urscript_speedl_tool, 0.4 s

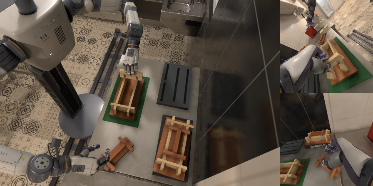R -145 751 198, 37 64 67, 88 0 -48, 27, tips 15 25 124, 21 68 125, 4 68 125, -12 68 121, -28 70 109. L -52 826 648, 5 98 -20, 27 18 95, 7, tips 16 -35 124, 21 -57 125, 4 -57 125, -12 -56 122, -27 -54 109. Base. Camera 945, 1 85 53, 100 -1 0

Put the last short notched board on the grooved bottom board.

speedl(in_tool([0.000, 0.000, 0.000, 0.00, 0.00, 0.00]), a=5) # right
rq_move(181) # right
set_thumb([0.000, 0.000, 0.000]) # right
set_index([0.000, 0.000, 0.000]) # right
set_middle([0.000, 0.000, 0.000]) # right
set_ring([0.000, 0.000, 0.000]) # right
set_little([0.000, 0.000, 0.000]) # right
speedl(in_tool([0.002, 0.005, 0.024, 0.00, 0.00, 0.00]), a=5) # left
rq_move(255) # left
set_thumb([0.000, 0.000, 0.000]) # left
set_index([0.000, 0.000, 0.000]) # left
set_middle([0.000, 0.000, 0.000]) # left
set_ring([0.000, 0.000, 0.000]) # left
set_little([0.000, 0.000, 0.000]) # left
set_base([0.000, 0.000, 0.000])
